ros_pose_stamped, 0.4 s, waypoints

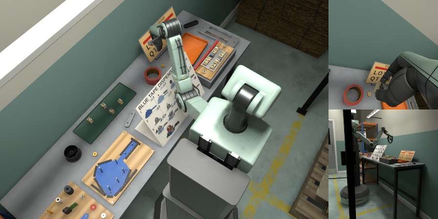R 414 564 1169, 1 2 -100, 52 86 2, 7, tips 20 37 148, 21 73 150, 8 54 76, -14 51 68. Base. Camera -392 -62 2296, 40 30 -87, 57 -82 -2
pose: {position: {x: 0.4140, y: 0.5637, z: 1.1690}, orientation: {x: 0.268, y: 0.963, z: 0.010, w: 0.004}}
gripper: {position: 0.0072}
thumb: {thumb_x: 0.0198, thumb_y: 0.0375, thumb_z: 0.1484}
index: {index_x: 0.0212, index_y: 0.0732, index_z: 0.1498}
middle: {middle_x: 0.0083, middle_y: 0.0543, middle_z: 0.0756}
ring: {ring_x: -0.0136, ring_y: 0.0514, ring_z: 0.0676}
base: {forward: 0.0000, left: 0.0000, turn_left: 0.000}

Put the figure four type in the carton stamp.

pose: {position: {x: 0.5373, y: 0.4807, z: 1.1606}, orientation: {x: 0.166, y: 0.986, z: 0.012, w: 0.000}}
gripper: {position: 0.0000}
thumb: {thumb_x: 0.0214, thumb_y: 0.0497, thumb_z: 0.1453}
index: {index_x: 0.0231, index_y: 0.0605, index_z: 0.1460}
middle: {middle_x: 0.0082, middle_y: 0.0544, middle_z: 0.0755}
ring: {ring_x: -0.0136, ring_y: 0.0515, ring_z: 0.0676}
base: {forward: 0.0001, left: 0.0000, turn_left: 0.000}
